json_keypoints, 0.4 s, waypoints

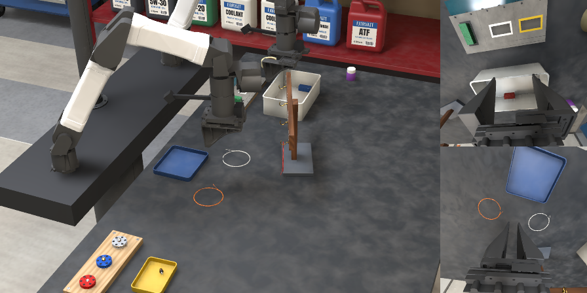R 390 -144 114, 2 0 -100, -18 98 -1, 17. L 399 301 82, 5 -2 -100, 6 100 -2, 75. Camera 1064 -1514 1133, -35 75 -56, 92 40 -4
{"right": {"points": [388.0, -143.8, 234.1, 393.7, -162.6, 114.3, 387.1, -126.2, 114.0]}, "left": {"points": [393.8, 304.2, 201.5, 402.2, 348.7, 80.7, 396.6, 253.9, 82.7]}}

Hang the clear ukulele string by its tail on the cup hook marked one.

{"right": {"points": [380.2, -30.1, 200.4, 388.4, -47.9, 80.6, 376.2, -13.0, 80.3]}}
